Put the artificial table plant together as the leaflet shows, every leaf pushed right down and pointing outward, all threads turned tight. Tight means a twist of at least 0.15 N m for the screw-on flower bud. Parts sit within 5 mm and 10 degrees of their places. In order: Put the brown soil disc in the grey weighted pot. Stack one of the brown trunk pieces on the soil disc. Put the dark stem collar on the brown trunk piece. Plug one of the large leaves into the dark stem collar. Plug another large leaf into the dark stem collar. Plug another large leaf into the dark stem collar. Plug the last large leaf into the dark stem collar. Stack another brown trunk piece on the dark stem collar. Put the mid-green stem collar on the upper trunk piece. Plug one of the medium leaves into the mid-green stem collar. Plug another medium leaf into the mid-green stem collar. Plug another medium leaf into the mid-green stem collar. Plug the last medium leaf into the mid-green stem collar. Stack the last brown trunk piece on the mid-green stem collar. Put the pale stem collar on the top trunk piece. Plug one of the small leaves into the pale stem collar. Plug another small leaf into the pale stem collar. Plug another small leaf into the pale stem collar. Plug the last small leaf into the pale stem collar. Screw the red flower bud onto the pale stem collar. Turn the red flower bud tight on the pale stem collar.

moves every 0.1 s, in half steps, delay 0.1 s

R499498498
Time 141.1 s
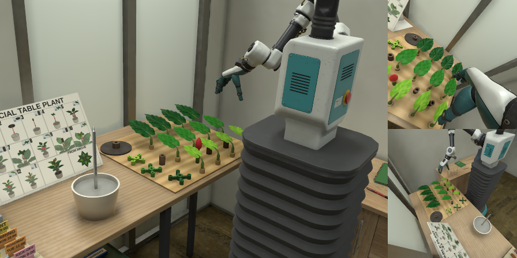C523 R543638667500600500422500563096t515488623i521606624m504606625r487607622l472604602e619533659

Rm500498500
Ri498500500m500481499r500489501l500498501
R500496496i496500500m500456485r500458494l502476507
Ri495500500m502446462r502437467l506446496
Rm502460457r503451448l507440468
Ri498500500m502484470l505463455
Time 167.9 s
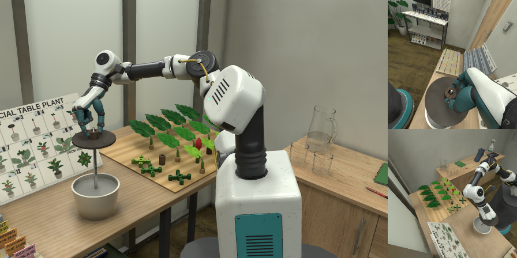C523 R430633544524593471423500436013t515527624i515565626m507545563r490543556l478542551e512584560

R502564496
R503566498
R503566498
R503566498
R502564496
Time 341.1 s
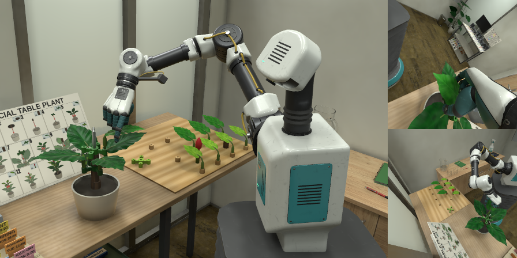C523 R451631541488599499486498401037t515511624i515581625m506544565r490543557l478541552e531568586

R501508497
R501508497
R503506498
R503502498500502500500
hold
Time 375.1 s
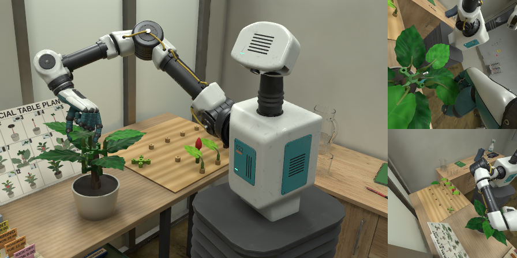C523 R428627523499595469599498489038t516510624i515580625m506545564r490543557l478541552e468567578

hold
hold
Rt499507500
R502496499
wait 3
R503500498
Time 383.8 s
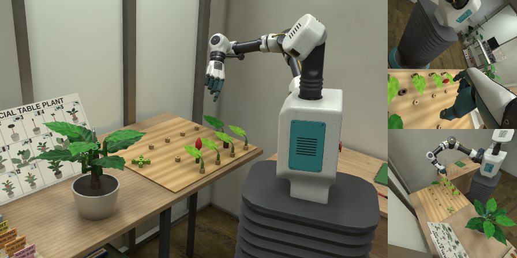C523 R527642672481598496502497400056t515498625i515595626m506543574r490540566l478539560e598580660

R516594596501576483500
R516594596499576484500
R515590587499568487500
R512584575498560489500
R508570547498538494500
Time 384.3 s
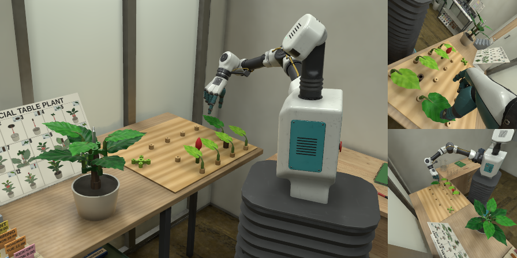C523 R531666695495600502444499417056t515498625i515595626m506543574r490540566l478539560e599594665

R505554518
R500528500
hold
hold
hold
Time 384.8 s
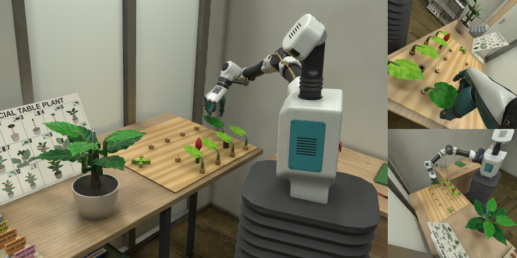C523 R532676700497600502435500424056t515498625i515595626m506543574r490540566l478539560e596599666

hold
R500514496
R500532496
R500544496
R501542497
R502526496
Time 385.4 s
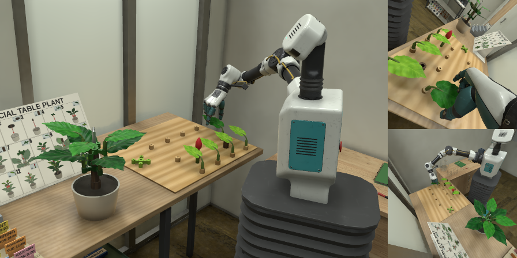C523 R532681700497600502435500424056t515498625i515595626m506543574r490540566l478539560e594601666

hold
hold
hold
R502496496
Rt500505500i500495500
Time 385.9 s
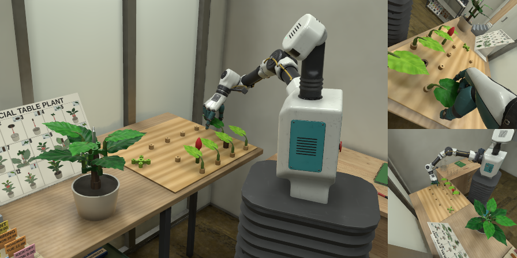C523 R532685700497600502435500424056t515498625i515595626m506543574r490540566l478539560e592602666

Rt500511500i500489500
Rt500511500i500490500
Rt500510500i500490500
Rt500501500i501500500
Rt500502500i500497500m500500499r500500499l500500499
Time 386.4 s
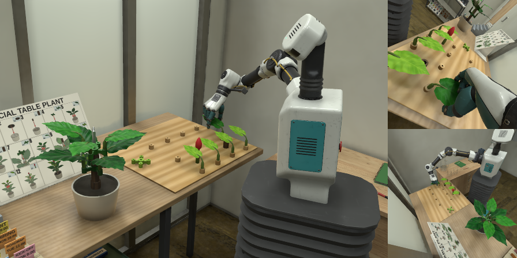C523 R532685700497600502435500424040t515509625i515584626m506543574r490540566l478539560e592602666

Rt500505500i500495500m500500497r500500497l501500497
R502490496
R502486496t501507500i501493500m500500497r500500497l501501497
R502482496m500500497r500500497l501501497
R502484496m500500497
R502488496t500507499m500500497r500500497l500500498
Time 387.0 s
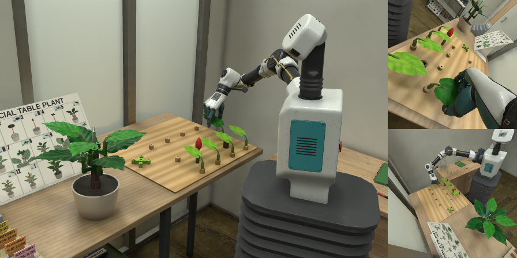C523 R532684700497600502435500424037t515511625i515582626m506543570r490540562l479540555e593602666

hold
Rm500500497r500501498l500501498
hold
hold
Rt499505500i500493499m500501499r500501499
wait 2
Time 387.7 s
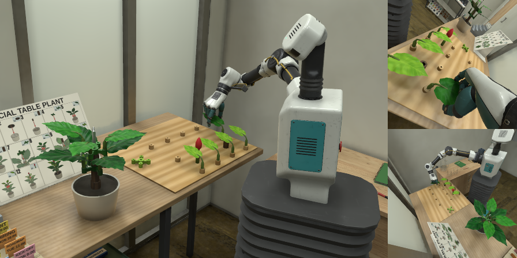C523 R532683700497600502435500424036t515512624i515581625m506544565r490541558l479541552e593601666

hold
R502478496
R502456496
R502426496
R500404496502502499500
R481378493502514499500
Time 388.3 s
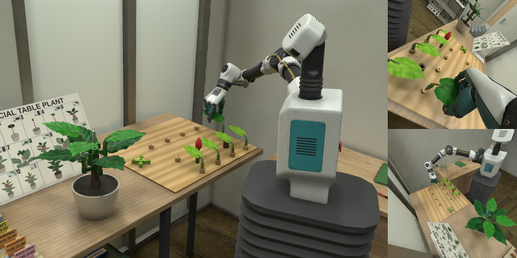C523 R532676700497600502435500424036t515512624i515581625m506544564r490541558l479541552e596599666

R460364490502528499500
R435360487501546502500
R418368483501558502500
R409374484501566502500t501505500i500495500r499501499
R409378484503568501500
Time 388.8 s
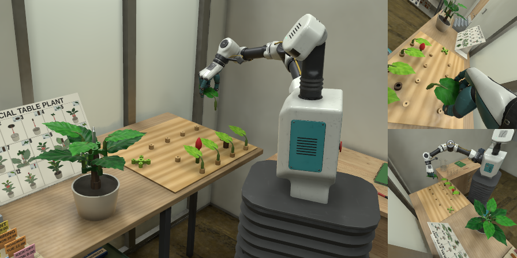C523 R523649698498600504420500440036t515512624i515581625m506544564r490541558l479541552e600587663

R414384484503564501500
R421396484503558501500
R440418488501546502500
R459444491501532502500
R481470496501516502500
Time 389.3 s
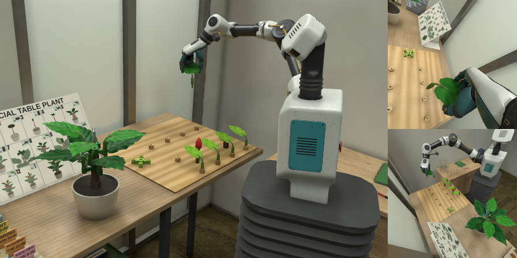C523 R502622695501600506401501488036t515512624i515581625m506544564r490542557l479541552e591571655

R493486497501506502500
hold
hold
hold
R502496496 B500504501
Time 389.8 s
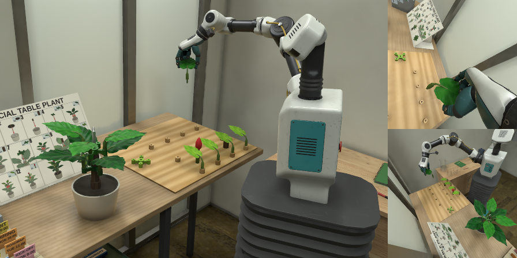C523 R498617695500600506400501499036t515512624i515581625m506544564r490542557l479541552e589569653

B501512502
B502521503
B503530505
B504538507
B505546508
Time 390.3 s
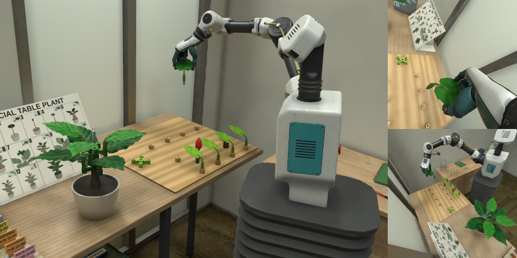C523 R493617687500600506400500498036t515512624i515581625m506544564r490542557l479541552e585568645

B505552509
B505557510
B505562511
B506566511
B506569512
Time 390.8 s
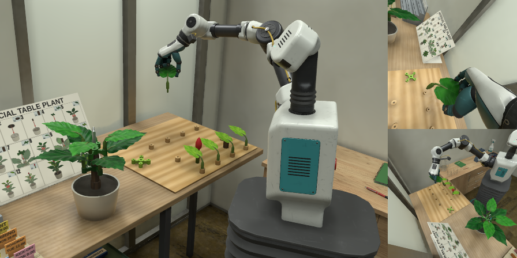C523 R479617660500600506400500494036t515512624i515581625m506544564r490542557l479541552e570568619

B507571512
B507572512
B506571512
B506570513
B506566512
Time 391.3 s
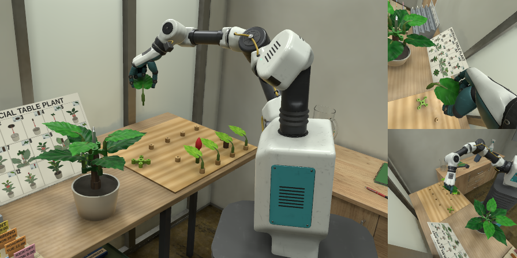C523 R457617616500600506401501490036t515512624i515581625m506544564r490542557l479541552e552569583

B506562511
B505558510
B504552509
B504545508
B504537506
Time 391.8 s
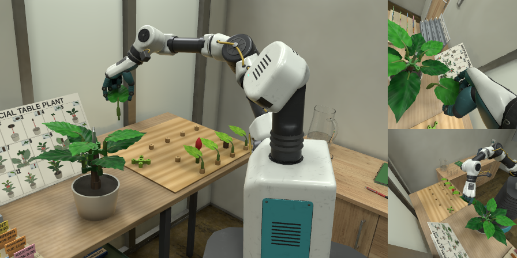C523 R442617584500600506401501486036t515512624i515581625m506544564r490542557l479541552e537569552

B503529505
B502521504
B501512502
hold
hold
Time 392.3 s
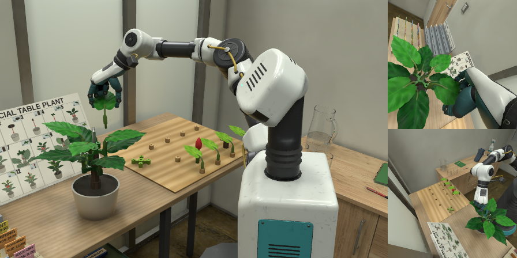C523 R435617565500600507401501484036t515512624i515581625m506544564r490542557l479541552e531569538

hold
hold
hold
hold
Rt499506500
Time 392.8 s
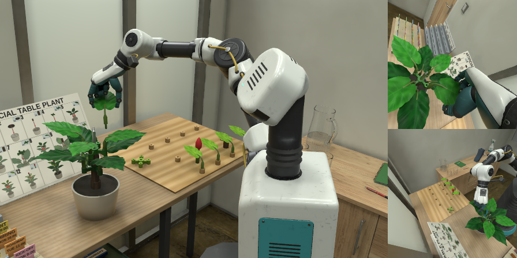C523 R435617565499600506401500484036t515512624i515581625m506544564r490542557l479541552e531569537

hold
hold
hold
hold
R500494496501508502500
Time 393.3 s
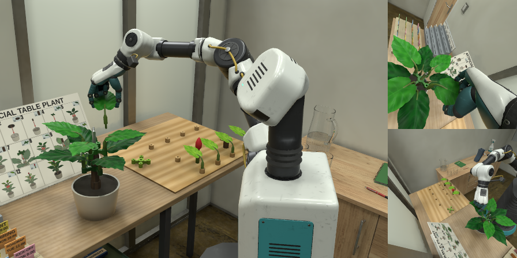C523 R435617565499600506401500484036t514512624i515581625m506544564r490542557l479541552e531569537

R498492497501518502500
R495492496502530506500
R494496494502538506500
R495516492506534506500
R495534489509524504500
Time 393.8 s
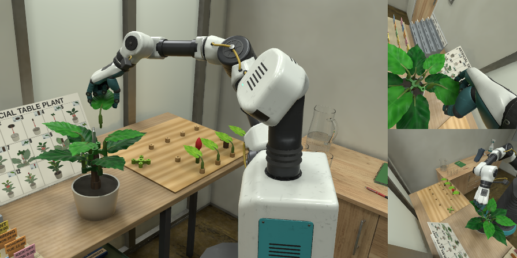C523 R434617565498600508400497505036t514512624i515581625m506544564r490542557l479541552e534567537

R498544489511512502500
R499536491508504502500
R501522494t502506500
hold
hold
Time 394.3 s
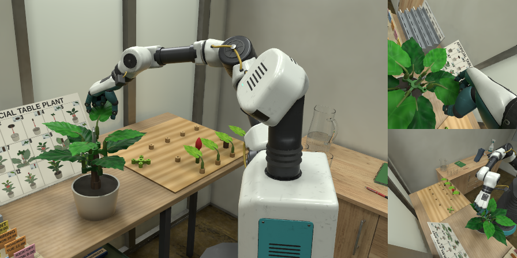C523 R433626564497599514401495512036t515512624i515581625m506544564r490542557l479541552e534567537

hold
hold
R504498495500498500500t499506500
R504502495
R504504495500498500500
R502504496
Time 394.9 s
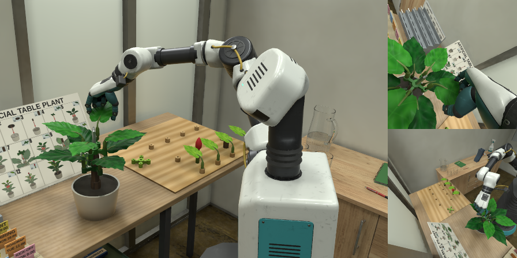C523 R433626564497599514401495511036t515512624i515581625m506544564r490542557l479541552e535567537

R501504497
R501502497
R502502496
R503504498
R503506498
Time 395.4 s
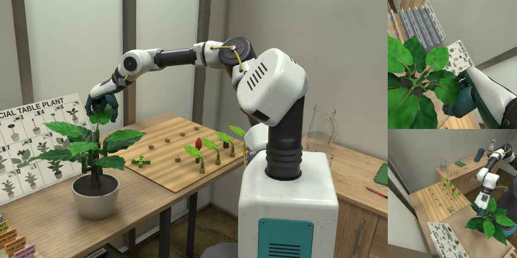C523 R433628564497599514401495511036t515512624i515581625m506544564r490542557l479541552e534568538

R503506498
R502508496
R502508496
R502508496
R501508497
